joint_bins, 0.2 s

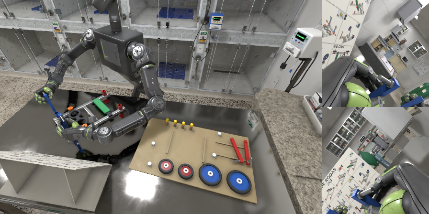R joints 39 45 -56 109 -4 -10 150, 532 -39 144, 17 99 -1, 99 -17 0, 8, tips 15 31 124, 25 54 125, 6 55 125, -10 43 56, -22 42 51. L joints 39 47 -39 78 146 -46 1, 556 168 136, -16 -99 0, -99 16 0, 8, tips 15 -35 124, 24 -59 125, 6 -59 125, -10 -43 56, -22 -42 51. Torso joints 437. Base. Camera 693 843 725, -58 -43 -69, -60 80 1

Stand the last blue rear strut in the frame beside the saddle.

128 128 127 128 128 127 128 0 128 128 128 128 128 128 128 128 128 128 128 128 128 128 128 123 126 135 130 119 130 134 0 128 128 128 128 128 128 128 128 128 128 128 128 128 128 128 128 128 128 128
